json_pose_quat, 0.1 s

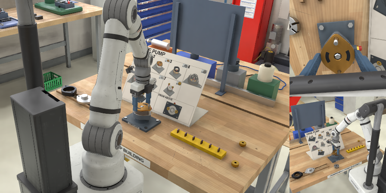R 439 206 941, 0 0 -100, 99 11 0, 79. Base. Camera -474 -720 1675, 63 62 -47, 72 -70 3
{"arm": {"position": [0.439, 0.206, 0.941], "rotation": [0.002, 0.669, 0.744, 0.002], "gripper": 0.079}, "base": [0.000, 0.000, 0.000]}

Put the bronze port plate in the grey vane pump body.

{"arm": {"position": [0.439, 0.206, 0.936], "gripper": 0.070}}
